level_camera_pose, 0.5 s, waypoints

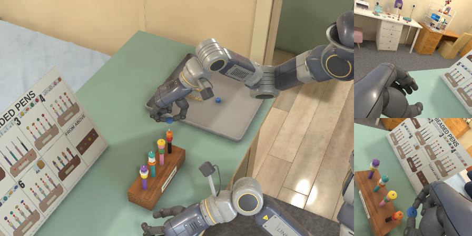R -23 943 953, 0 100 0, -99 0 -13, 7, tips 18 31 107, 18 62 108, 6 44 66, -10 41 59, -21 40 53. L -59 951 628, -68 57 46, 56 0 83, 25, tips 15 -27 124, 21 -66 125, 4 -67 125, -12 -67 122, -27 -69 109. Base. Camera 1111, 0 70 72, 100 0 0
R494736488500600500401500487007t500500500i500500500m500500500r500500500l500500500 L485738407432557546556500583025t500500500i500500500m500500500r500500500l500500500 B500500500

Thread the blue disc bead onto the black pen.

R494741487500600500401500487000t500504499i500496499 Li500499500
